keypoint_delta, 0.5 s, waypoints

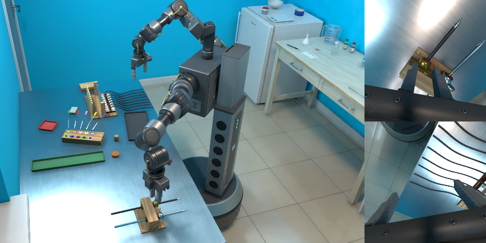R -204 1069 2061, 0 100 0, -47 0 -88, 110. L -52 1128 1106, 0 100 0, 69 0 -73, 29. Base. Camera 2009, 3 56 83, 100 -5 0

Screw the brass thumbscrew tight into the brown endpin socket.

R500500500 L499500500485499526517499475 B500500500
